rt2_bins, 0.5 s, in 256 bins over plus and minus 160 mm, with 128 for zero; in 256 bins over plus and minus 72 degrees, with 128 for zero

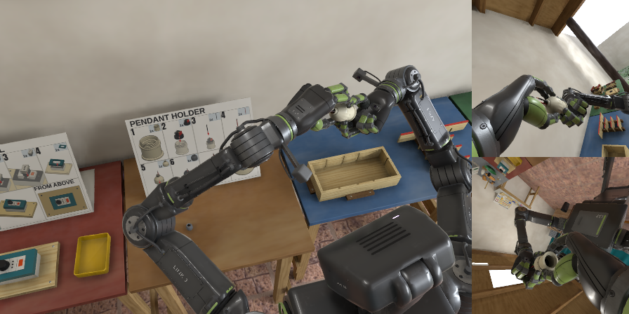R 399 -80 539, -31 73 61, -46 45 -77, 28, tips 14 24 124, 24 67 125, 6 67 125, -10 43 55, -22 42 51. L 389 -53 563, 33 -72 -61, -23 57 -79, 33, tips 15 -22 124, 24 -70 126, 6 -69 125, -10 -43 56, -22 -42 51. Base. Camera -99 252 1137, 59 -10 -80, -22 -97 -4

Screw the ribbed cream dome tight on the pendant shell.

0 128 128 128 121 209 194 220 129 128 128 128 128 128 128 128 128 128 128 128 128 128 128 129 128 128 137 111 113 207 128 128 128 128 128 128 128 128 128 128 128 128 128 128 128 128 128 128
